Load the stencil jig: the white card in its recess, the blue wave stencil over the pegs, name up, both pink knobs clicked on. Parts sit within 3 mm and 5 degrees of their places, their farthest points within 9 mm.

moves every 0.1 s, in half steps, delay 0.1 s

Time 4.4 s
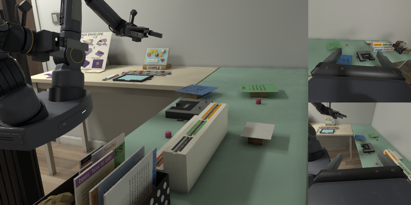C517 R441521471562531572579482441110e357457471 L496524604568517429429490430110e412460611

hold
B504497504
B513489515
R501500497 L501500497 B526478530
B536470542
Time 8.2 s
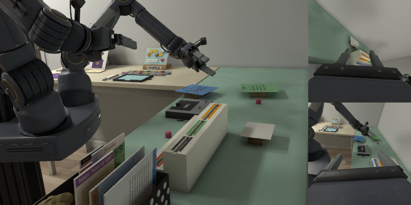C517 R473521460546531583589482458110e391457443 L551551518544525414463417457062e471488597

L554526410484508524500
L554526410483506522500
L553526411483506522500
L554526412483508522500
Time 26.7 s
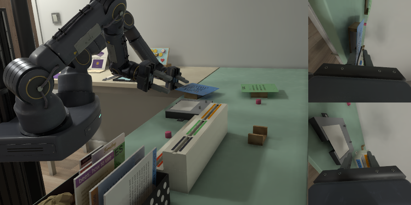C517 R511566527584531455519406471046e464490500 L533584598559521422516402486016e460506624

hold
hold
hold
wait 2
R497500488506502501500 L499480498
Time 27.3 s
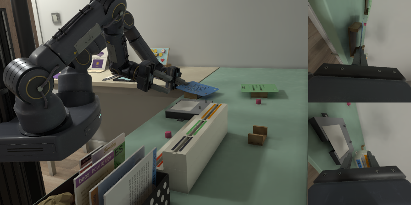C517 R511566527584531455519406471046e464490500 L533584598559520422516402487000e460506624

R495504477514504503500 L499460498
R493506462524508504500 L498444497
R491510451529512505500 L496438498
R491510444532512506500 L496432498
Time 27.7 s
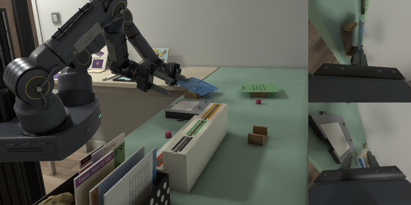C517 R510567522582538456520411460046e466487492 L533576598559521422516402486000e457499622

R491512444534512505500 L496432493
R491510444534512505500 L490442476499498498500
R489510445535512507500 L484454458499494498500
R491510444535514507500 L474474439499492498500
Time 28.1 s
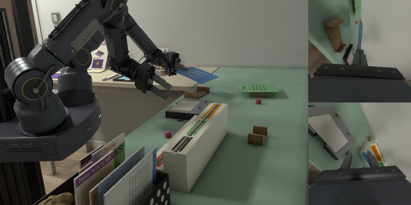C517 R509570511576552460519424438046e467482478 L532563595560520422516402487000e452489618

R492510446533512508500 L469494427499492498500
R493512448532512506500 L467506421498492497500
R492510446534512505500 L466510420498490497500
R491510447535512507500e486486417 L466510420499490498500
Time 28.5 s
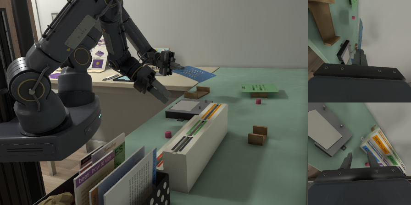C517 R508572501571563467516440422046e466479466 L527562582564519426515402489000e449484615

R489510445535512507500e482486415 L466508420499490498500
R491510447535514507500e474486420 L466508420501492497500
R491510447532514506500e466486422 L466508422499492498500
R492508449532512506500e460488424 L466508420499492498500
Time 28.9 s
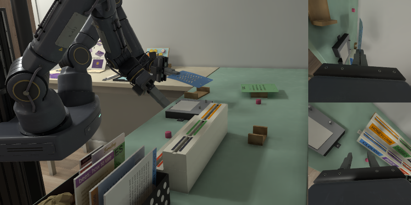C517 R506574489564574479510465407046e460475445 L520565563570517431514401491000e450483614

R492508449534512505500 L467508421498490497500
R492508449535512507500 L466508420498490497500
R491508451532510506500 L468508426499492498500
R493504462524508504500 L473508437499494498500
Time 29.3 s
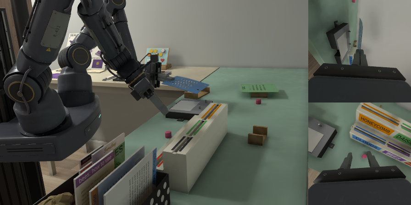C517 R505576479560580491503486401046e453473433 L514567549575515436513401493000e454486614

R495504473517506504500 L480506456501494497500
R497502488508504502500 L489502479
L495500492500500500500
hold
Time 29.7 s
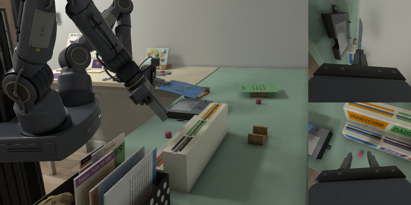C517 R504577473557582499498500400046e446471427 L510568539578514439512401493000e462491612

R497498499500500500500
hold
hold
hold
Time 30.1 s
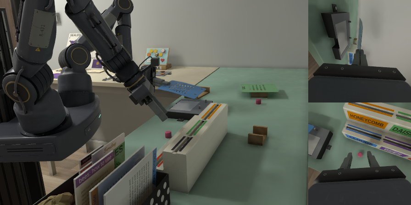C517 R504577473557582499498500400046e446471427 L510568539577514438513401494000e462491612

hold
R498500501
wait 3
L504512495
L511526491
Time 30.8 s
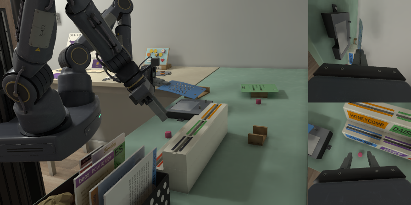C517 R504577473557582499498500400046e446471427 L510568539577514438513401494000e463492612

L515538490500498500500
L515538490
L507530493
L502520496
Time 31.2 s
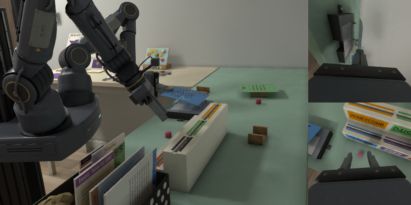C517 R504577473557582499498500400046e446471427 L513575537578514439513401494000e469500613

L499516498
L498514501500500500512
L498508501
hold
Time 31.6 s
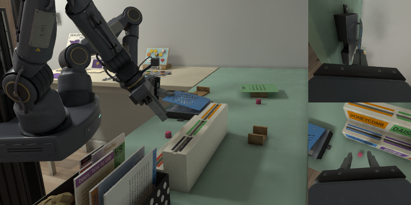C517 R504577473557582499498500400046e446471427 L514579536578514439513401494000e471504613

hold
hold
hold
hold
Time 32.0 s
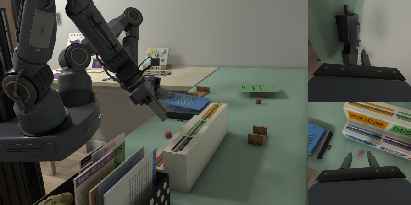C517 R504577473557582499498500400046e446471427 L514580537578514439513401494012e471505613

L496498500
L494498501
L494498501
L494500501
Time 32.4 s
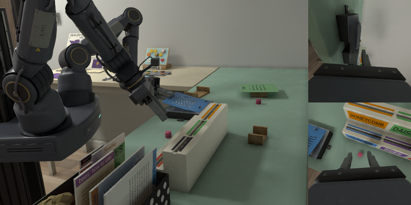C517 R504577473557582499498500400046e446471427 L513580537578514439513401494012e471505613

L494504501
L496510500500500500540
L497512499500500500540
L498512501499500498540
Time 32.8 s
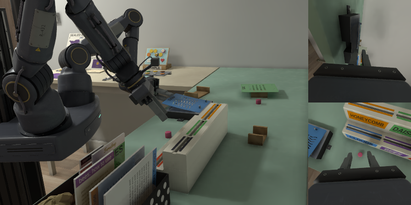C517 R504577473557582499498500400046e446471427 L512581537578514439513401494012e471506614

L498506501499500498540
L497502499500500500540
L499498498502500499530
hold
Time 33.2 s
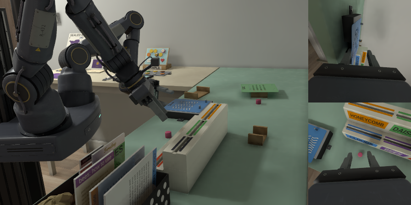C517 R504577473557582499498500400046e446471427 L512582537578513439512401494054e472509614

L500500500500500500500
L497500499
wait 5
L498498501
hold
hold
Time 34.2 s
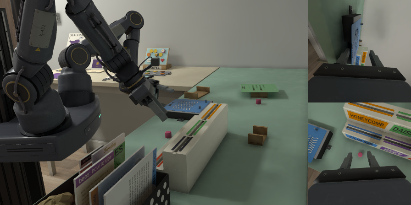C517 R504577473557582499498500400046e446471427 L512583537578513439512401494062e472508614

hold
R503514501 L487498510
R509530499 L473496521
R512542500 L465490527
R512544500 L465476524
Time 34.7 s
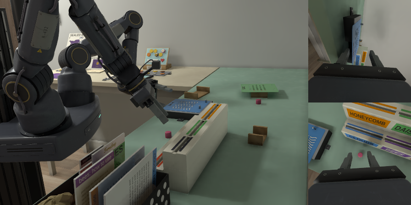C517 R505582473557582499499500400046e452476427 L509582540578514439512401494062e469507617

R507540500 L477444516
R502534499 L494420509506502501482
R499530498 L525426499515504502500
R497524499502500499460 L555454494524504504500
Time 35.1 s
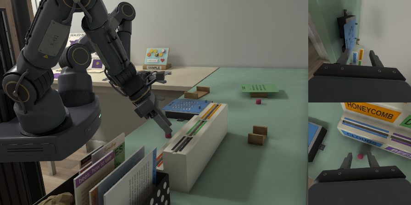C517 R507590474557582499498500400046e460483426 L506570544577516439513401491062e458488613

R499514498502500499460 L576484493530506507500
R497504499500500500460 L582500491535506507500
R498498501500500500462 L582508491535506507500
R498498501 L582508491535506507500
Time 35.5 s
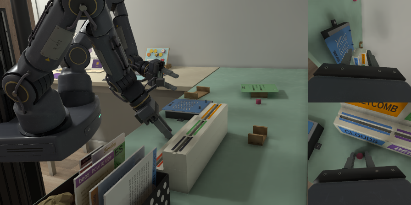C517 R507593473558582499498500400024e462484425 L520567542574531440516406471044e455479605

L584508495536506506500
L581508494536506506500
L581510497536508506500
L579510498535508504500
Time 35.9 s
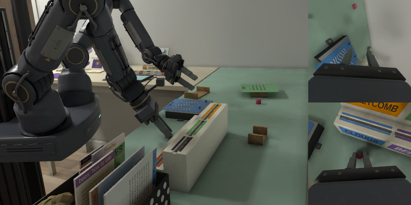C517 R507593474558582499498500400019e462484425 L540569540569551448518419445044e461478597

L575510500536508501500
L575508500536508501500
L575508503536508501500
L575508507535508499500e546554509
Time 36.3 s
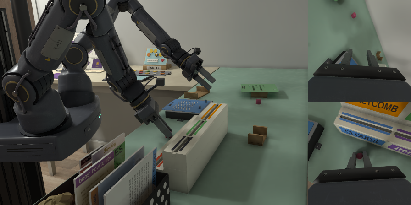C517 R507593473558582499498500400019e462484425 L557572540565564459515436424044e469486597

L571508508535510499500e546546490
L570508503537510498500e548544479
L570508506536510497500e547544473
L570508506535510495500
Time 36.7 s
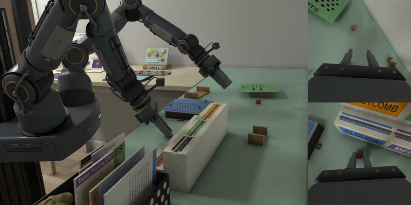C517 R507593474558582499498500400019e462484425 L571574542563572471510455411044e476493596

L571508508536510497500
L572506507536512497500
L570506506533512496500
L565506506533510496500
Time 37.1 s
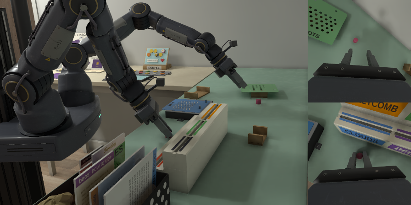C517 R507593474558582499498500400019e462484425 L586576543562577485502479402044e486502588

L553504505527508497500
L537502503520506497500
L518500503
L504498502503500498500
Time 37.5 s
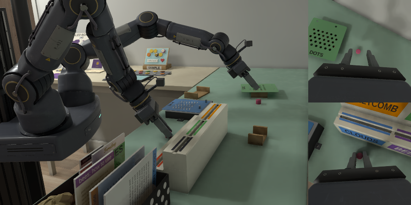C517 R507593474558582499498500400019e462484425 L598577544562578496495498400044e492511579

hold
hold
R499480498 L503512498
R500456500 L509528499
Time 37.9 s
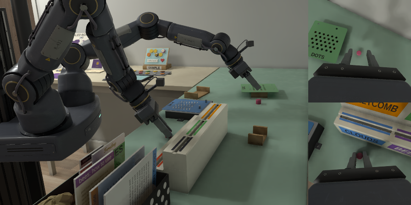C517 R507593474558582499498500400019e462484425 L599577545563578497495500400044e492511578

R500424504 L511542498
R505410511500498500500 L510544501
R522418538500492500500 L507544500
R540446567500488500500 L503534501
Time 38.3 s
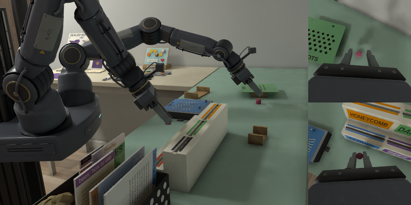C517 R508577475558582500500500400019e448471429 L601586544563578497495500400044e495519575

R551474586500486500500e546518528 L501528502
R555492595500484500500e568534533 L498526501500500500460
R555502595500484500500 L497514499500500500460
R556500597501484497500 L496504498500500500460
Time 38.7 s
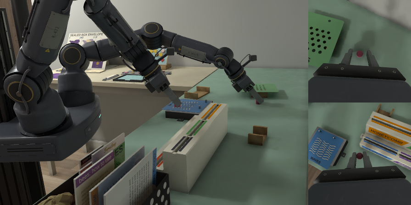C517 R517572491557582505509500400019e456474434 L602592545563578497495500400044e496522575

R554502594501484497500
R552502590500484500500 L497496499500500500471
R541500569500486500500
R529498550502490499500
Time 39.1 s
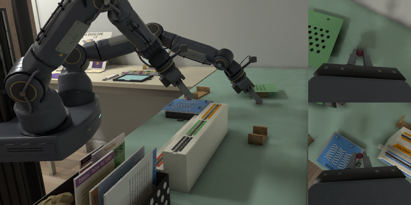C517 R530573513556582512521500402019e470484446 L602593544563578497495500400019e496522575

R513498525
R503498508
hold
hold
